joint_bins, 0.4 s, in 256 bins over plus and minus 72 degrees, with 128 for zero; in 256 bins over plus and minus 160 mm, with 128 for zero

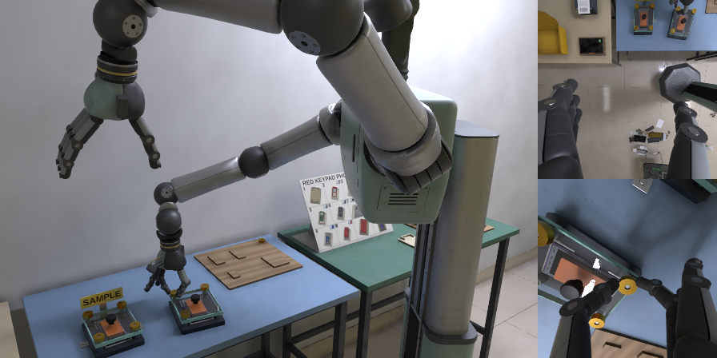R joints 57 24 -67 48 -75 -28 131, 605 -243 842, -1 -1 -100, 89 -45 -1, 21, tips 0 -20 144, 23 84 143, 0 19 146, -23 79 145. L joints 143 37 -124 86 -79 39 164, 591 259 1387, 20 -17 -97, -87 -49 -9, 126, tips 0 76 145, 23 -74 147, 0 -74 147, -23 -74 147. Torso joints 882. Base. Camera 336 1012 1588, -2 -96 -29, -100 1 1

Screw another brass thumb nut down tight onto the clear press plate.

128 128 128 128 128 128 128 64 128 124 128 128 128 128 128 133 129 128 128 128 128 128 128 128 128 128 128 255 128 128 128 128 128 128 128 128 128 128 128 128 128 128 128 128
